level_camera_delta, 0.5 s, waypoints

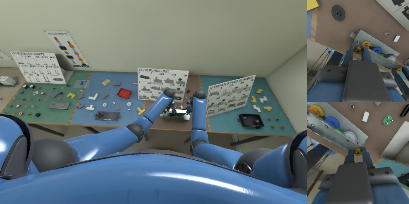R 287 808 379, 0 100 0, 71 0 70, 28. L 99 807 390, 0 100 0, 96 0 27, 28. Base. Camera 1726, 0 87 50, 100 0 0

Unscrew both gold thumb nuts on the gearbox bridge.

R500499500500626500500 L500500500500626500500 B500500500
